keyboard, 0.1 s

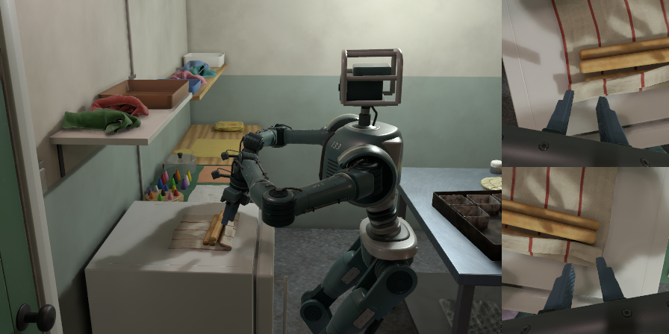R -55 669 1676, -31 95 -2, -33 -9 94, 30. L -75 671 1464, -30 95 5, 45 9 89, 32. Base. Camera 773, 0 32 95, 100 0 0

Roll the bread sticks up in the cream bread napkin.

R> d6 f4 s1 k1 e3 j1 L> d6 f3 i1 q3 j1
